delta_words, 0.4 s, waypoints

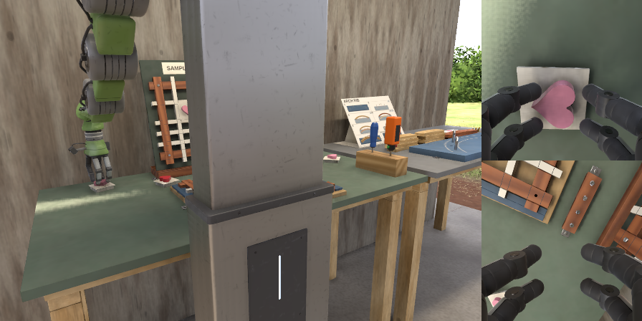R 115 109 1338, 0 100 0, -82 0 57, 35, tips 18 -25 146, 18 25 146, -18 25 146, -18 -26 146. L -540 331 1130, 0 100 0, -69 0 72, 36, tips 18 26 147, 18 -26 146, -18 -26 147, -18 26 147. Base. Camera 1210, -1 24 97, 100 3 0

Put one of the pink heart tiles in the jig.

R right 0 tipaway 0 close 1t500500500i500500500m500500500r500500500 L down 8 tipaway 0 close 14t500495500i500510500m500505500r500495500 B500500500
